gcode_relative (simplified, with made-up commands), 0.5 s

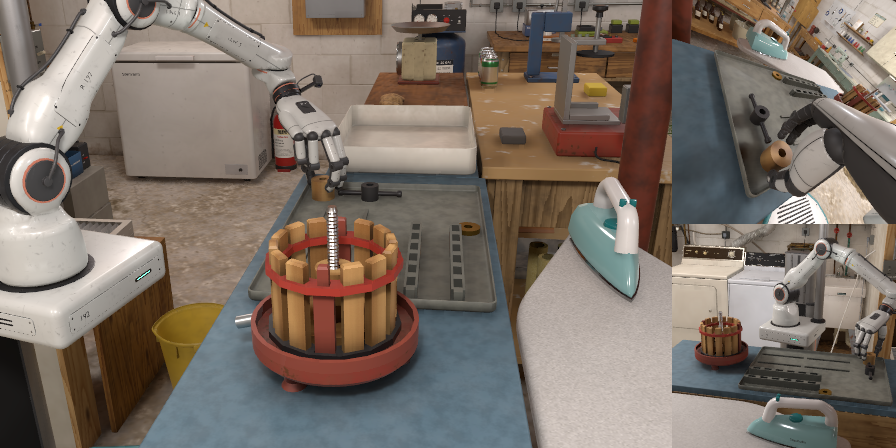R 373 534 48, 7 -5 -100, 84 -53 9, 63, tips 21 24 177, 34 109 178, 9 109 178, -14 57 94, -30 55 85. Base. Camera 941 -816 538, -34 86 -38, 93 36 -2

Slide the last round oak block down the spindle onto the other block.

G91 G1 X0.1 Y-0.2 Z-0.6 A0.0 B0.0 C0.0 S51.9
M100 (thumb) -0.1 5.5 0.0
M100 (index) 0.0 -6.5 0.0
M100 (middle) 0.0 -5.6 -0.4
